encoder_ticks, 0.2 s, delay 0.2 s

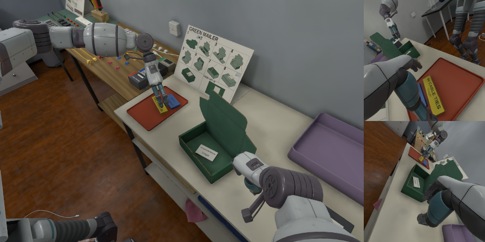R joints 94 71 -92 118 91 -37 -40, 595 -239 144, 20 0 -98, 23 97 5, 46, tips 21 25 153, 30 91 155, 6 91 155. L joints 79 66 -74 93 114 -69 -86, 607 366 81, 0 0 -100, 17 98 0, 119, tips 22 27 143, 30 -143 145, 5 -144 146. Torso joints 487. Base. Camera 295 -381 778, 33 57 -75, 81 -58 -7
3117,2858,1003,3391,3081,1627,1589,46,21,25,153,30,91,155,6,91,155,2944,2801,1206,3103,3347,1262,1075,119,22,27,143,30,-143,145,5,-144,146,487,0,0,2048

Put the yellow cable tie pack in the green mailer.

3117,2859,1003,3392,3081,1627,1589,46,22,25,153,30,92,155,6,91,155,2916,2785,1206,3074,3339,1279,1049,119,22,27,143,30,-144,145,5,-144,146,487,0,0,2048
